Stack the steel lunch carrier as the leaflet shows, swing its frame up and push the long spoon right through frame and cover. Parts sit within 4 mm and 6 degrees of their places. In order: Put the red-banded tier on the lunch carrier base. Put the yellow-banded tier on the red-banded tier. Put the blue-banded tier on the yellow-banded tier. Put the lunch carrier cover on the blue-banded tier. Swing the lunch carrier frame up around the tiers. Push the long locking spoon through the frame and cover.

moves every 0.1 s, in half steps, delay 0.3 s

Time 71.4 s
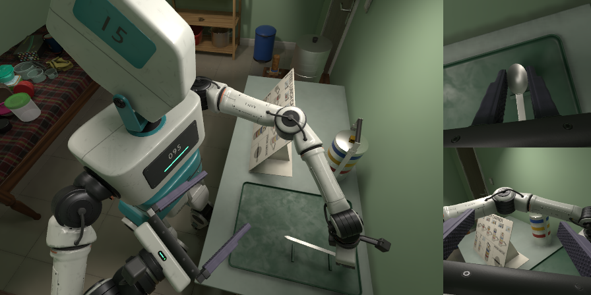C552 R498614305571507570564535432128e405668241 L595709296533593486460500408030e547624374

L492470517501538502500
L492470517501538502500
L490472517500536500500
L490472515500536500500
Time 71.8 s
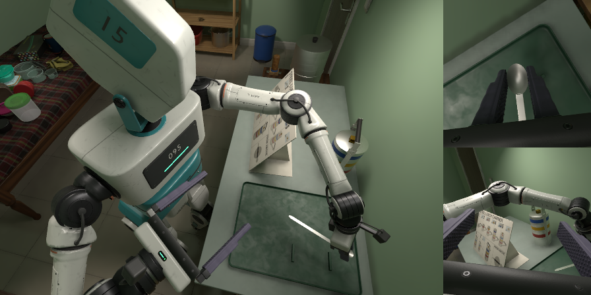C552 R498614305571507570564535432128e405668241 L593702299528593477436501423030e551620384

L490470515501536502500
L492470517501536502500
L492470517500536500500
L490470517500536500500
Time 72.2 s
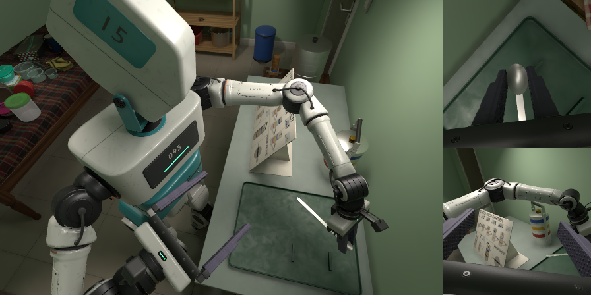C552 R498614305571507570564535432128e405668241 L591696303521593470417501445030e553619393

L490470517500536500500
L490472517501536502500
L490472517501536502500
L488472518500536500500
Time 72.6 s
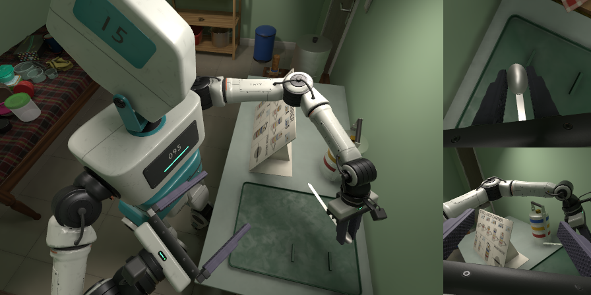C552 R498614305571507570564535432128e405668241 L589689307512593466405501469030e554618400

L489470520500536500500
L491470519502536499500
L491470519502538499500
L491470519500538500500
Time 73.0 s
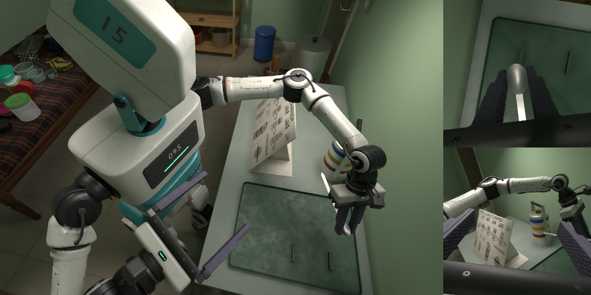C552 R498614305571507570564535431128e405668241 L587682311500593464400501500030e554618403

L491472521500536500500
L499476534501532502500
L507478546501526502500
L514486548500514500500
